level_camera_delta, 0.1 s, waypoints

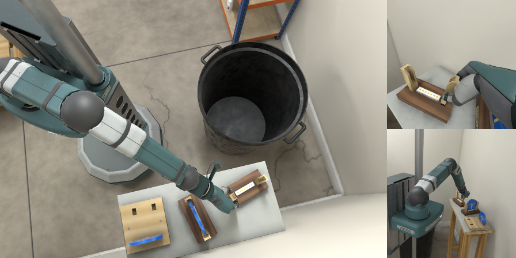R 134 1016 27, 45 87 21, 48 -4 -88, 9, tips 15 30 124, 15 65 125, 6 44 71. Base. Camera 1994, -1 97 26, 100 1 0

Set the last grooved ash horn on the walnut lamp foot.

R499515500500500500491t500504499i500497499m500500500 B500500499
